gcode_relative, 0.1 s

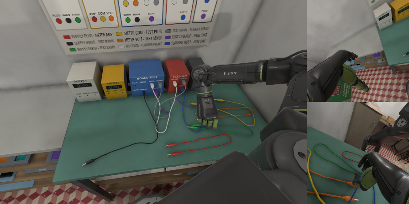R 268 -423 36, -10 -18 -98, -89 46 0, 9, tips 17 30 107, 18 65 108, 6 43 74, -10 40 66, -21 39 59. L 332 326 258, 0 0 -100, -100 0 0, 96, tips 15 12 123, 21 -106 124, 4 -106 125, -13 -107 122, -28 -104 102. Base. Head -29 49. Camera 89 -38 577, 57 -32 -76, -49 -87 0

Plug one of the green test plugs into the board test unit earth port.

T1 G91 G1 X0.2 Y-1.2 Z-1.6
